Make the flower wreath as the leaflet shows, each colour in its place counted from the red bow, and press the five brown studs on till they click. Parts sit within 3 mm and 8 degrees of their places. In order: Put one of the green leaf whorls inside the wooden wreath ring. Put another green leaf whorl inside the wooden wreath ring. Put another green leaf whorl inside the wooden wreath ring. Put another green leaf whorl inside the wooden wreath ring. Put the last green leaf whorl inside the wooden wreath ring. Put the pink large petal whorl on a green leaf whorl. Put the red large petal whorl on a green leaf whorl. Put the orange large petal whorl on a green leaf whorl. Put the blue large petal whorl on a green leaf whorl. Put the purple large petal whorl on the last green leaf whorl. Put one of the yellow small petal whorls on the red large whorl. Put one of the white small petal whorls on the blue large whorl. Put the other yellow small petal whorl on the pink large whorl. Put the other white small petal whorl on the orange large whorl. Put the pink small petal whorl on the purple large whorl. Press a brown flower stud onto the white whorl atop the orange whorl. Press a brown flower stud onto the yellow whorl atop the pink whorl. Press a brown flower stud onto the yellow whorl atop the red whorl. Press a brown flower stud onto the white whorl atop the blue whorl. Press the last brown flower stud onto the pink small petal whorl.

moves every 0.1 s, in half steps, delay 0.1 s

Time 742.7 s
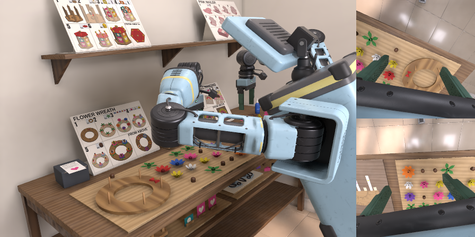C515 R573586590500600500444500417110e648520602 L507588516499600500445500417110e489560445

hold
B501499499
B504495497
B509489495
B513483492
B517478489
B521474487
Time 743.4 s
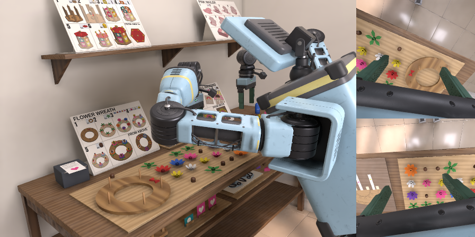C515 R574586597500600500443500418110e650520610 L508588524499600500443500418110e488560456

B524470486
B526467484
B527465483
B528464482
B529463482
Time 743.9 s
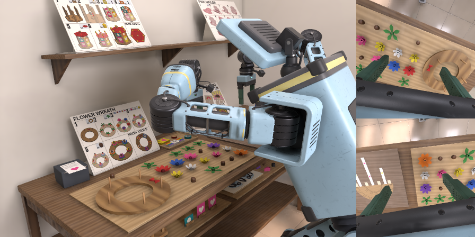C515 R580586622500600500438500422110e657520630 L509589553499600500438500421110e485560487

B529463482
B528464482
B526466483
B524469485
B521472487
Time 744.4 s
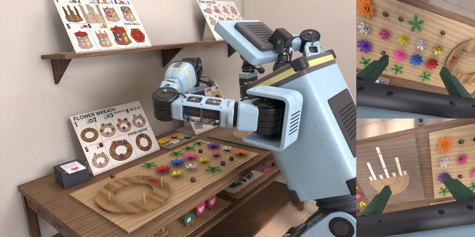C515 R589586648500600499433500426110e666520651 L514589585499600500433499426110e485560520

B518477488
B515481490
B511486493
B507492496
hold
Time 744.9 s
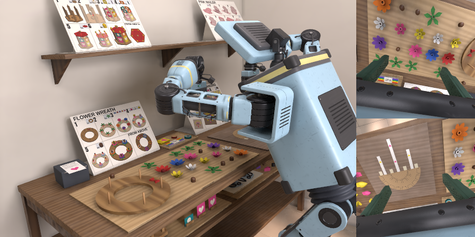C515 R594586663500600499430499428110e670520662 L517589602499600500431499428110e486560536

hold
hold
hold
hold
hold
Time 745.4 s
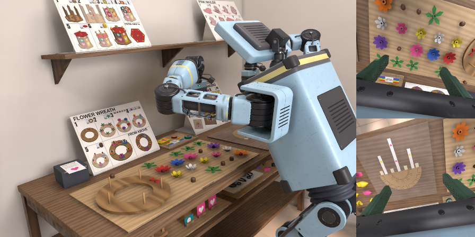C515 R594586663500600500430500428110e670520661 L517588602499600500430500428110e486560535

hold
R502500501 L500502500500500500460
R508500512 L501510509502500501460e502490501
R518500525 L501522522502500501460e505480504
R533500545 L502538542503500503460e510478517
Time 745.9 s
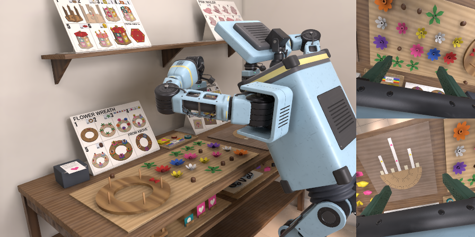C515 R595586665500600500430500428110e672521662 L517590603499600501430500428082e486558536

R546500561 L503556560503500503460e515496535
R547500564 L504568571503500503469
R540500554 L503572575505500504500
R527502538 L503580573505500504500
R517498522 L503574573505500504500
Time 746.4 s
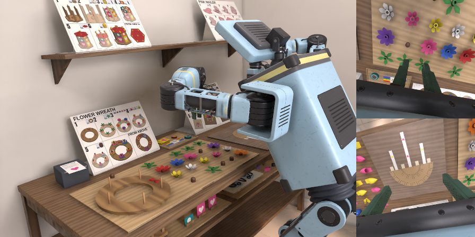C515 R606586679500600499430499428110e682528663 L518607620496600503430499428029e492562548

R507498509 L503574575505500504500
L503574575505500504500
L504576576505500504500
R500502500 L504576576505500504500
L503572573505500504500
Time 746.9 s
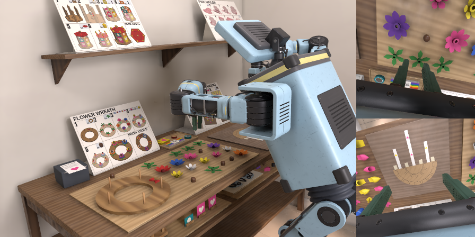C515 R607586681500600500430500428110e682529663 L518625638493600506431499428029e500570561

L503568569505500504500
L503560560507500505500
L504548547
L501532533505500504500
L502520520
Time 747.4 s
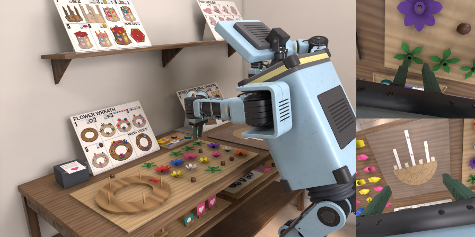C515 R607586681500600500430500428110e682529663 L519642656490599509431500428029e517580575

L501508509
hold
hold
L504506502
L506512502
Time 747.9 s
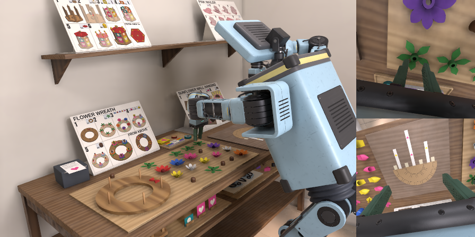C515 R607586681500600500430500428110e682529663 L520644658489599511431500428029e518581576

L506520502
L504524502
L503522499
L500512500
L500506500
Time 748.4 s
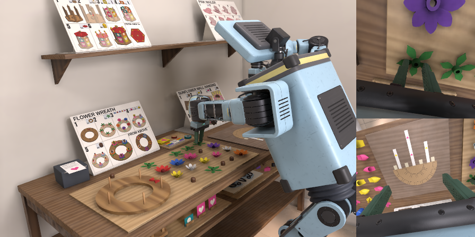C515 R607586681500600500430500428110e682529663 L521649658489599511431500428029e520583576

hold
hold
L500500500500502500478
hold
L500500500500500500500
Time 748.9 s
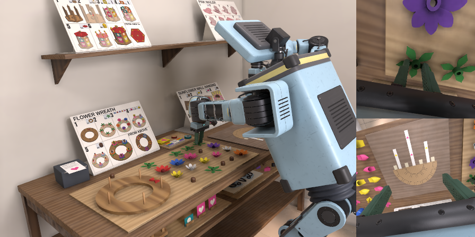C515 R607586681500600500430500428110e682529663 L521650658489599511430500428020e520583576

hold
hold
hold
L499484497500498500500
L496470489500496500500
L485460463500494500500
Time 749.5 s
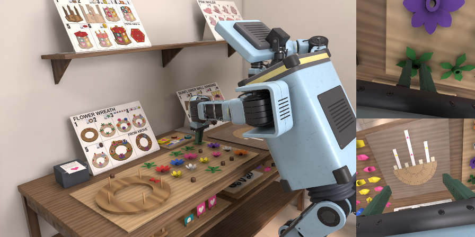C515 R607586681500600500430500428110e682529663 L521647658489599511431500428017e519583576

L474458434500494500500
L464468413501494498500
L460480400499492497500
L460490396498492499500
L460490396498492499500
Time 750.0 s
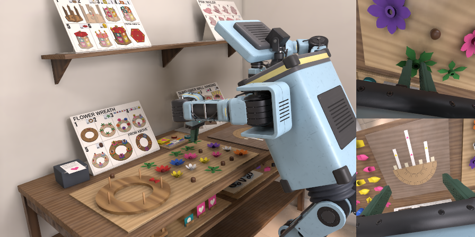C515 R607586681500600500430500428110e682529663 L511639635488599511436500423017e496577555

L460492396498494499500
L459492398498494499500
L459492398498492499500
L458490395498492499500
L458490395498492499500
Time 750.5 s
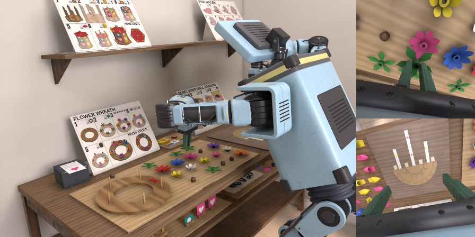C515 R607586681500600499430499428110e682529663 L500636608487599510441500419017e483575529

L460492396500494500500
L459492398500494500500e486484396
L459492398498492499500
L459490398498492499500
L461490398500494500500
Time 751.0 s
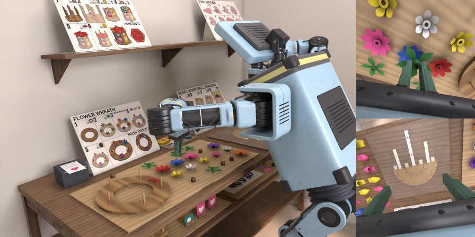C515 R607586681500600500430500428110e682529663 L489634580487599509447500415017e480572499

L461492398500494500500
R500500500 L459490398497492501500
L459490398497492501500
L461490398498492499500
L461492398500494500500
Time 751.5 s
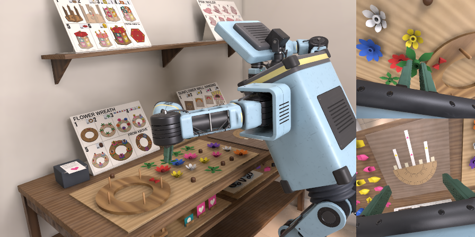C515 R607586681500600499430499428110e682529663 L479632552486599507452500412017e488571471

L461492403500494500500
L468492417500492500500
L476494435498492499500
L482496455
L488498473500496500500
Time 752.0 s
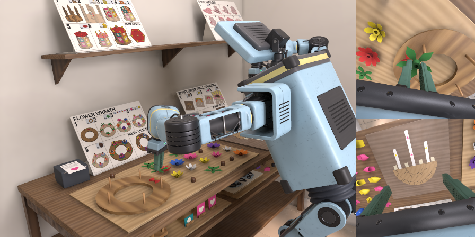C515 R607586681500600500430500428110e682529663 L471630533486599507457500410017e498571455

L495500487
hold
hold
hold
L504502500
L508504497
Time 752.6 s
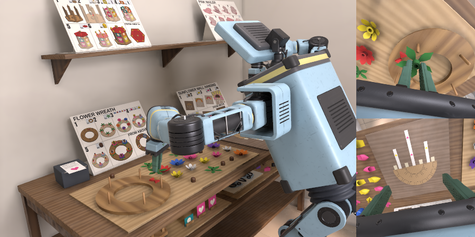C515 R607586681500600500430500428110e682529663 L470630531486599507458500409017e500570452

L511508494
L514510493
L511512494
L506514496
L503512497
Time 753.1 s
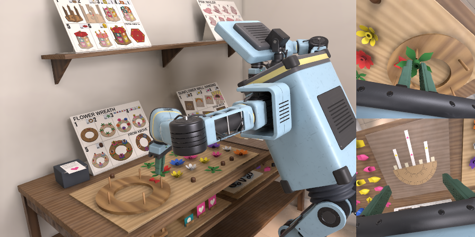C515 R607586681500600500430500428110e682529663 L473633529486599507459501409017e501570451

L503512499
L500512500
L500516500
L500528500
L500538500
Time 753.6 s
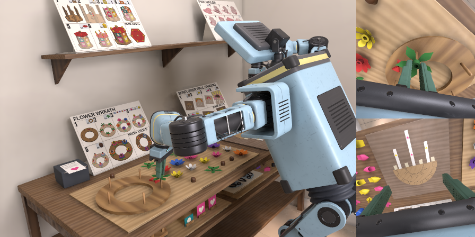C515 R607586681500600500430500428110e682529663 L473637529486599507459500409017e501571451

L500542500499500502500
L500542500
L500530500
L500516500
L500506500
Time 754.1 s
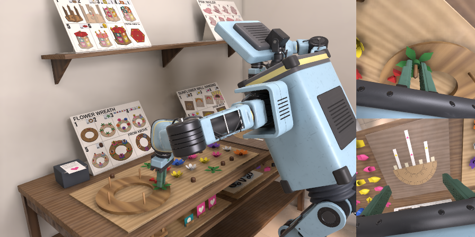C515 R607586681500600500430500428110e682529663 L473646529486599506459500409017e500572453

hold
hold
L500500500500500500515
L500500500500500500511
hold
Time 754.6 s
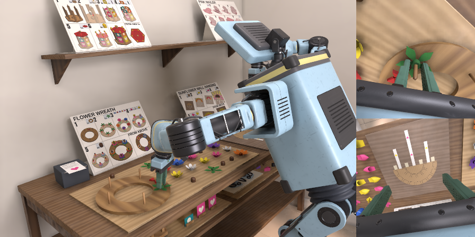C515 R607586681500600500430500428110e682529663 L473646529486599507459500409028e500572453

hold
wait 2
L500488500
L500470500
L500444500499500497500
L505426504499500497504
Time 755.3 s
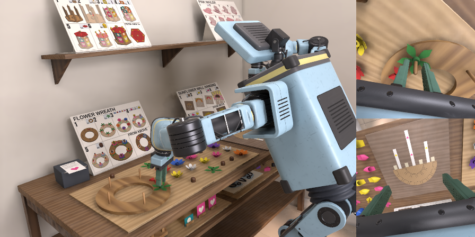C515 R607586681500600500430500428110e682529663 L473640529486599506459500409028e501571452

L528432521498500495500
L551452537498500495500
L569482552498500495497
L578508555498500495500e462500549
L582524557498500495500e459500561
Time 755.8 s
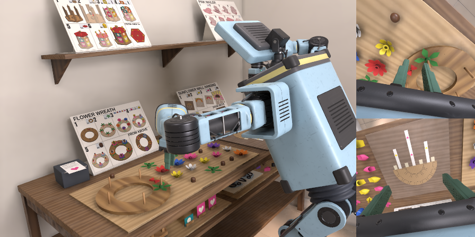C515 R607586681500600500430500428110e682529663 L488631539490599505459500409029e495571459

L580524556498500495500
L582526557498500495500
L581526559498500495500
L582526557498500495500
L582526557498500495500
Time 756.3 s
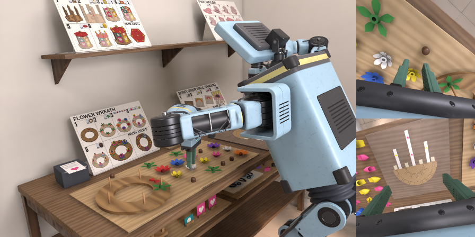C515 R607586681500600500430500428110e682529663 L509637554494600502459499409029e484574481

L580524556498502495500e475518603
L576522552498502495500e483516600
L562518542498500495500e493514586
L550516535498500495500
L533510525500500496500
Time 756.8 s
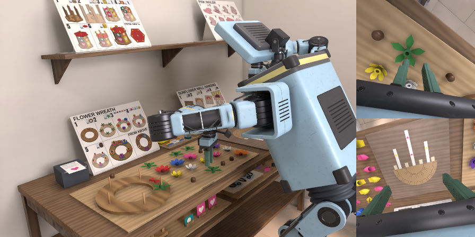C515 R607586681500600500430500428110e682529663 L528643567498600500458499409029e480579507

L520506513
L508502506501500498500
hold
L500500500
hold
L500502500
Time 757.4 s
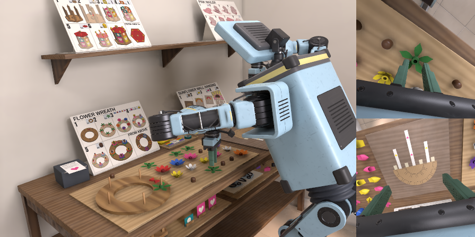C515 R607586681500600500430500428110e682529663 L530644568500600500458500409029e481580510

L500506500
L500512500
L500522500
L500526500
L500522500
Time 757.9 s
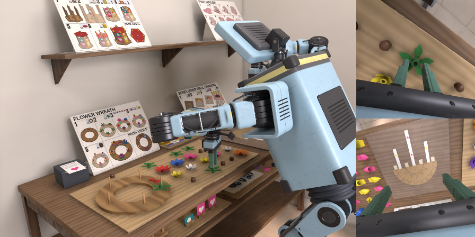C515 R607586681500600500430500428110e682529663 L531648568500600500458500409029e481582510

L500514500
L500506500
hold
hold
L500500500500500500479
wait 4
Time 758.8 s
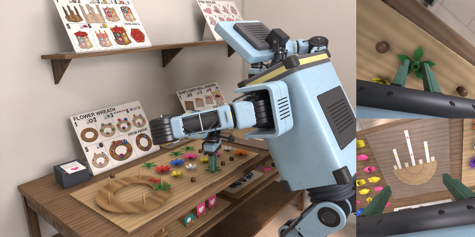C515 R607586681500600500430500428110e682529663 L531650568500600500458500409024e481583510

hold
hold
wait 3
L488492493500496500500
L475484483500490500500
L456472466500486500500
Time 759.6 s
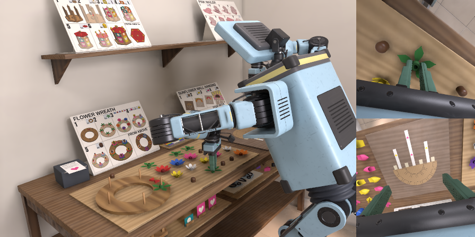C515 R607586681500600500430500428110e682529663 L529649568500600500460500408017e481582506

L439462450500484500500
L427460438500484500500
L420464433500484500500
L419472430500482500500
L420474429498482499500
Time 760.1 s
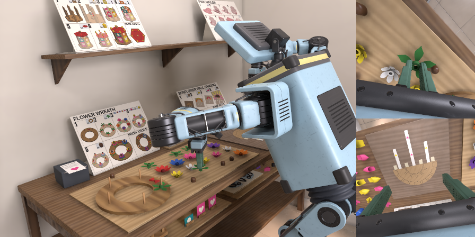C515 R607586681500600500430500428110e682529663 L511639553500600501474501403017e486575477

L420476427497482501500
L421478425499482502500
L422480423500484500500
L423482421500484500500
L425486420499482502500
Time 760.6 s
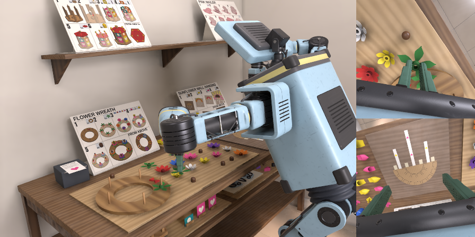C515 R607586681500600500430500428110e682529663 L489633533501600500490500401017e499571454

L426490418497482501500
L426492418498484499500
Re500500500 L427494416500484500500e537502466
L430494415499482502500e532506470
L434494420499482502500
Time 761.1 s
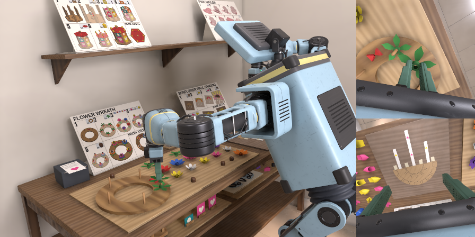C515 R607586681500600500430500428110e682529663 L469631511501600500506500400017e509570443

L446496429499484502500
L457498442499484502500
L471498461500486500500
L482498477500492500500
hold
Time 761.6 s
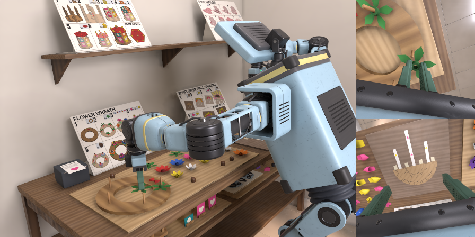C515 R607586681500600500430500428110e682529663 L458630496500600500520500402017e512570441

L499500497
hold
L500500500
hold
L504502506
L507504514
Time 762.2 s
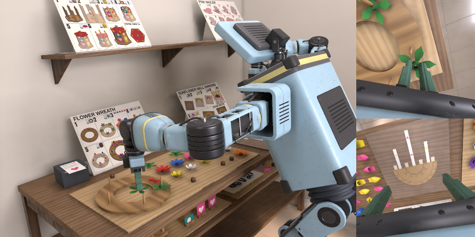C515 R607586681500600500430500428110e682529663 L457630495500600500520500402017e513570440

L509508519
L509512519
L507512514500498500500
L505512509
L504512506
